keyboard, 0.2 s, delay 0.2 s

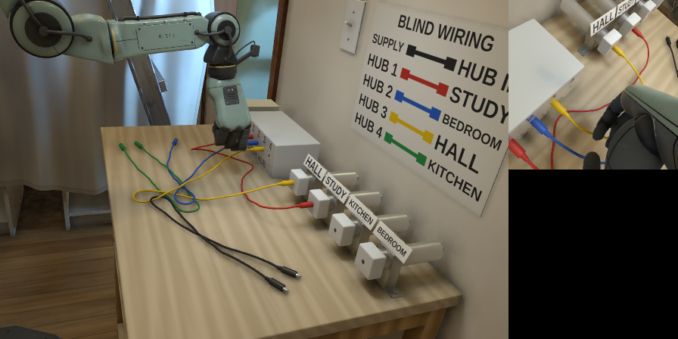R -25 400 979, -17 87 46, 45 48 -75, 9, tips 22 36 128, 23 77 130, 8 52 89, -14 48 79. Base. Camera 1315, 5 44 90, 99 -11 0

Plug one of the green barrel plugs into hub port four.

> a33 w5 k2 q16 l2
